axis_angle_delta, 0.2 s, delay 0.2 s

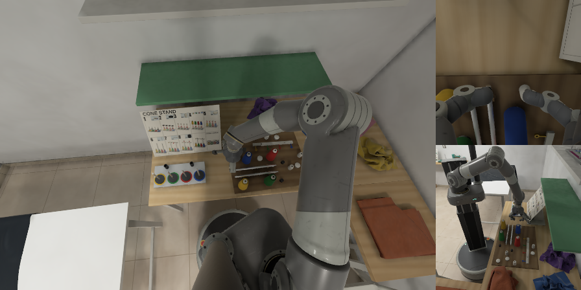R 209 461 78, -1 0 -100, 47 88 -1, 41, tips 0 -34 157, 30 123 159, 0 31 160, -30 125 157. Base. Head 59 64. Camera -28 209 977, 23 37 -90, 86 -52 0

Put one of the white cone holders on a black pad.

position: 4.5 1.8 -1.3; rotation: 0.06 -0.07 1.00 7.6; gripper: 3.3; thumb: 0.0 0.4 -0.1; index: 0.0 0.1 -0.1; middle: 0.0 -0.7 -0.2; ring: 0.0 -0.1 0.1
base: 0.0 0.0 0.0
head: -0.2 0.0
